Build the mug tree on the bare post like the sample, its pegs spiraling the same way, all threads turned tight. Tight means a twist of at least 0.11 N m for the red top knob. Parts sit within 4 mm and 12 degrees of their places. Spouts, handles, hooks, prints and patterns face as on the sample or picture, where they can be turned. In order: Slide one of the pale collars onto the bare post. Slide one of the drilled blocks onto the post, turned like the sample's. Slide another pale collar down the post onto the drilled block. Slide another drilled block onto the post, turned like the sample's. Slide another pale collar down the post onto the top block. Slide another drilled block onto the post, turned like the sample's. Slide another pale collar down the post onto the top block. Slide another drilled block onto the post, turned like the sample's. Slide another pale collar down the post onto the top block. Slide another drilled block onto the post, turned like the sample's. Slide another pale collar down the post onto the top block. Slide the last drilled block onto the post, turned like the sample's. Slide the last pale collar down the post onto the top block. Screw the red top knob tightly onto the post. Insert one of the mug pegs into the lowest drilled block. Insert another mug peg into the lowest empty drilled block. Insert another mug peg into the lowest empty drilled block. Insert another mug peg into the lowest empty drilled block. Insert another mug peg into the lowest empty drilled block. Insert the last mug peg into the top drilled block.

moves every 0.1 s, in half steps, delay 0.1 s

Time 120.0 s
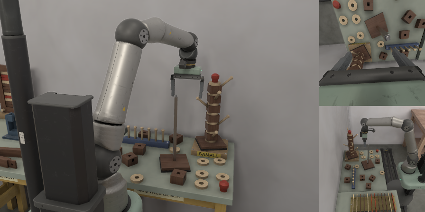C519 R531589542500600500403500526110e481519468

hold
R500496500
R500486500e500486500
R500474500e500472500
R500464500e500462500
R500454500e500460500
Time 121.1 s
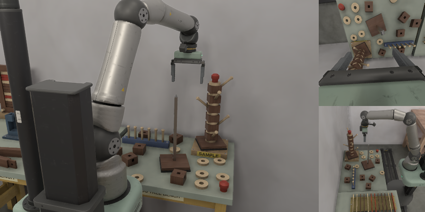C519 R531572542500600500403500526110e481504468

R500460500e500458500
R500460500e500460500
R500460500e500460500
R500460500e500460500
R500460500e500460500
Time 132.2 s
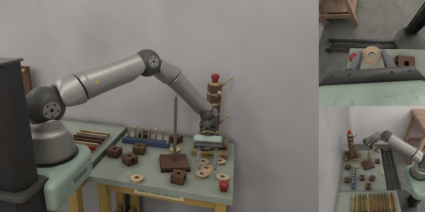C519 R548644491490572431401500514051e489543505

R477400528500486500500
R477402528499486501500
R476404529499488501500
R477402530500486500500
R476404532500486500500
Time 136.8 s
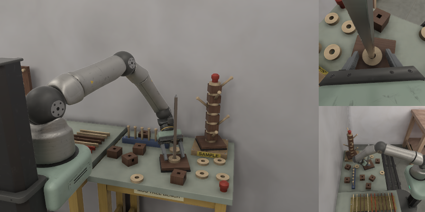C519 R520660533522572434405500468072e465551528

hold
hold
R496494510
R491488524
R480476545500502500500
R468468558500504500500
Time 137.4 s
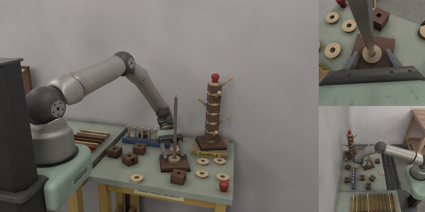C519 R519659536522572434405500468072e465551529

R442472553500514500500
R418478541500524500503
R402482532500532500500
R396486526500536500500
R393488523500536500500
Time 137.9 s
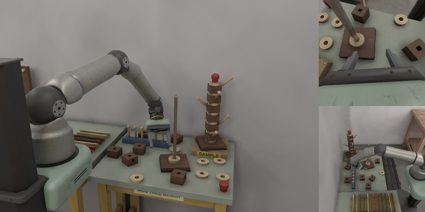C519 R501652549510572432401500485075e458550532

R391490526500536500500
R392492528499536501500
R395496530499536501500
R403496530500534500500
R415498527500530500500
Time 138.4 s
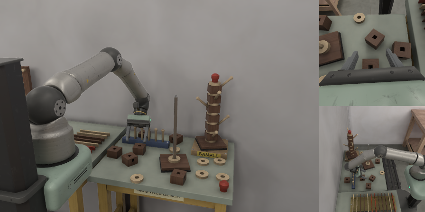C519 R471650557487572432402500519075e451548535

R438500519500520500500
R464500513501512501500
R483500506
R496500502499502501500
hold
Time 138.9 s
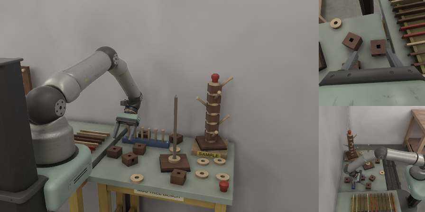C519 R456649561475572436407500536075e447547536

R500500500500500500500
R499500499
R491502492
R481504485
R468510476
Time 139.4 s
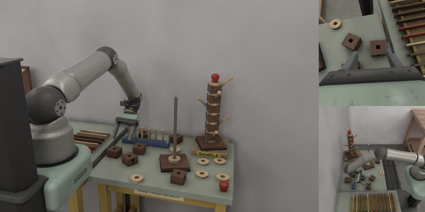C519 R455650561475572435407500536075e447547536

R461516469
R471518476
R484518488
R493512493
hold
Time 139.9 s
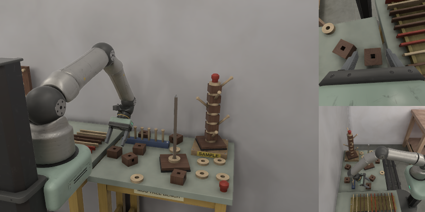C519 R448654555475572435407500536075e444544536

hold
hold
R501512501
R500526500
R500536500
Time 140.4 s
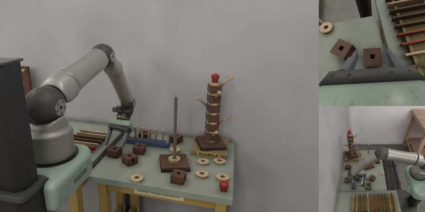C519 R448656554475572435407500536075e444545536

R500538500
R500530500
R500518500
hold
hold
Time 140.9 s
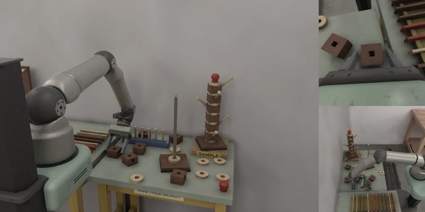C519 R447663554475572435407500536075e445551537

R500500500500500500460
R500502500500500500460
R500502500500500500460
R500502500500500500490
R500502500500500500490
R500502500501500499490
hold
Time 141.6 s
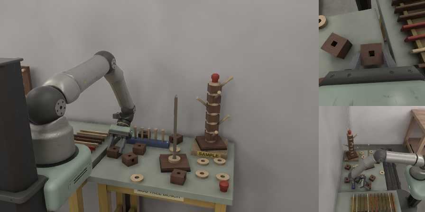C519 R448664554475572435407500536054e445552538

hold
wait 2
R500488500
R503474500500502500500
R507450498500510500500
R514432497500518500500
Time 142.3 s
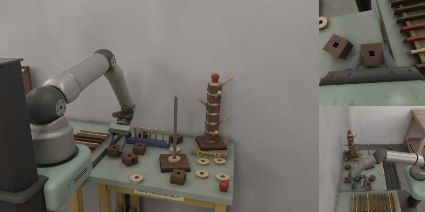C519 R448661554475572435407500537054e445549537

R520430494500526500500
R527440492499532501500
R529448492499534501500
R529452492500536500500
R528454493500536500500
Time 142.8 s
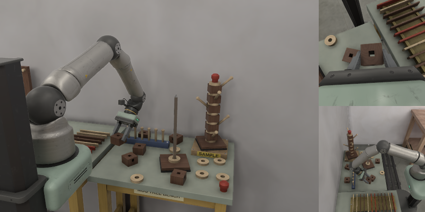C519 R454644553459572444419500559054e452535530

R531456493501536501500
R531456493500536500500
R531456493499536501500
R530456495499536501500
R532454495500536500500
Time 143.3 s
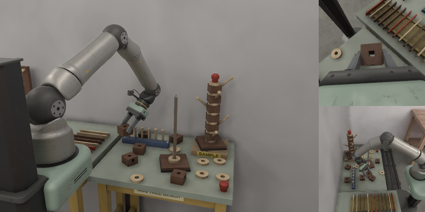C519 R462631551442572462445500583054e460524521

R532454495500536500500
R532456495500536500500
R532456495500536500500
R532454495500536500500
R534456493499534501500
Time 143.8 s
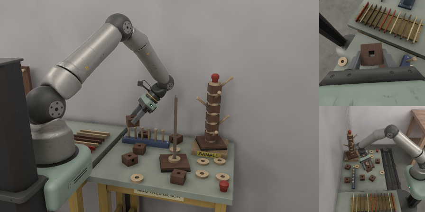C519 R471619549433572484477500597054e465514511

R535456495500534503500
R534456496501536501500
R534454496500536500500
R535454495500536500500
R537456493500536500500
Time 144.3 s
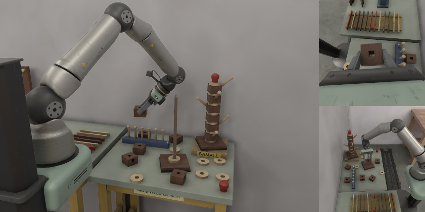C519 R480606548431572508512500599054e467506501

R535456495500536500500
R537456496500536500500
R535458495500536500500
R537458493500536500500
R537458493500536500500
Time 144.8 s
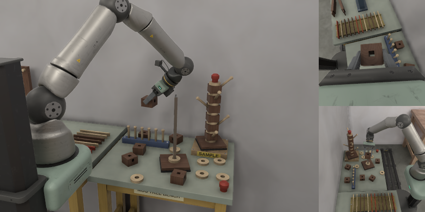C519 R490594546438572532545500589054e465497491

R537460493500536500500
R537462493500536500500
R536466490500536500500
R536468490500534500500
R536468490500534500500
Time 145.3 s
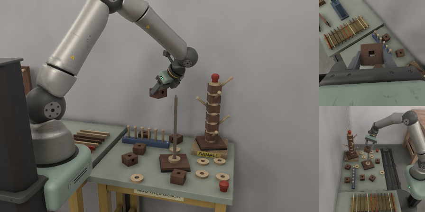C519 R501583544453572551573500568054e460490483

R535472489500536500500
R534474488500536500500
R535480486500536500500
R533484485500536500500
R532486483500536500500
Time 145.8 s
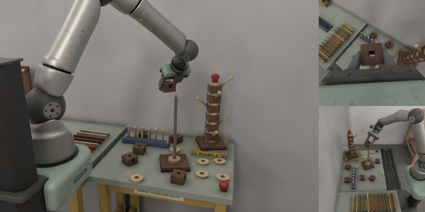C519 R511576541473572564592500539054e455485477

R532490483500536500500
R526498486500530500500
R522506488500524500500
R515514492500516500500
R507520496500508500500
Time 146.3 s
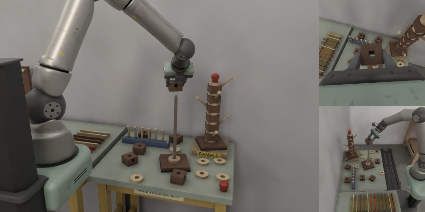C519 R518575537493572569600500510054e451482473

R501514499
hold
R500500500
hold
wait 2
R499508501
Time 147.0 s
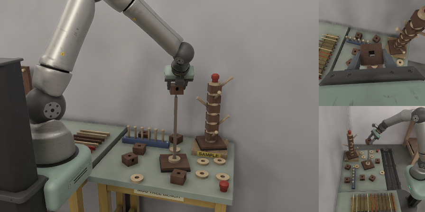C519 R519577536495572570600500506054e452483474

R499518501499502499500
R499524501
R499522501
R501526501
R501534499
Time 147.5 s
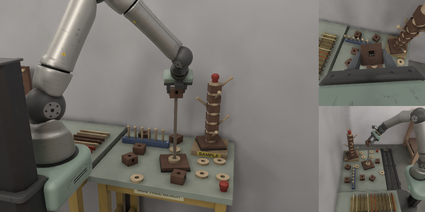C519 R519582537496572569600500505054e453484475

R500552500
R500572500
R500588500
R500596500
R500600500
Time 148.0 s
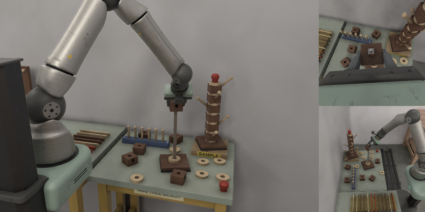C519 R519599536496572569600500506054e462490480

R500600500
R500600500
R500600500
R500598500
R500596500
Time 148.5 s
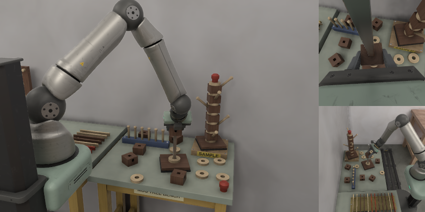C519 R519627537496572569600500506054e478506488

R500594500
R503586500
R500564500
R500542500
R500524500
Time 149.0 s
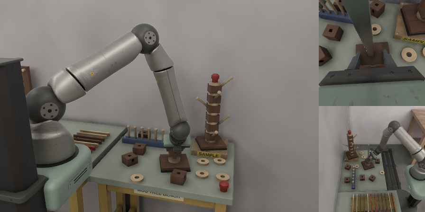C519 R519651537496572569600500505054e489524493

R500514500500500500519
R500506500
hold
R501502499
hold
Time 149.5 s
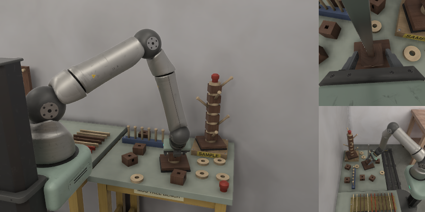C519 R519655537496572569600500505073e491528493

R500500500
hold
hold
hold
R501496490
R502490477
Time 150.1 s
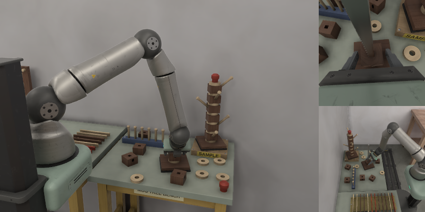C519 R519655536496572569600500505073e491528493

R504480460
R508474450500498500500
R521478457500492500500
R539488470500486500500
R559500490500478500500e520534499
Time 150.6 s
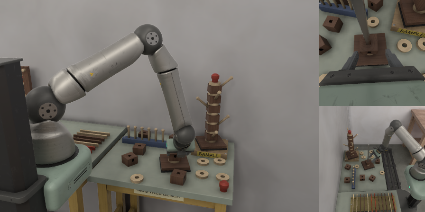C519 R523650526494572569600499509073e492524488

R577508506500470500500e526556508
R580512520500468500500e529572510
R576512527500468500500
R567512543500468500500
R557514553500468500500
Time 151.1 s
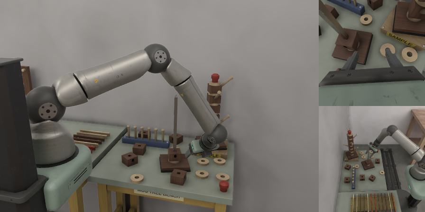C519 R543652530474572564593500538073e498539489

R543524551501474499500
R530534541501480499500
R518532525
R509524511501496499500
R503512506
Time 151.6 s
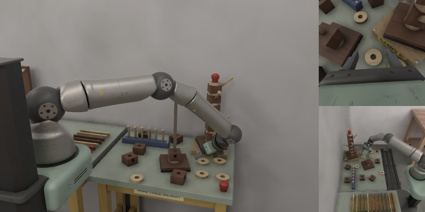C519 R552659540462572558584500555073e503563490

R500504503
hold
hold
R501508501
R500516500
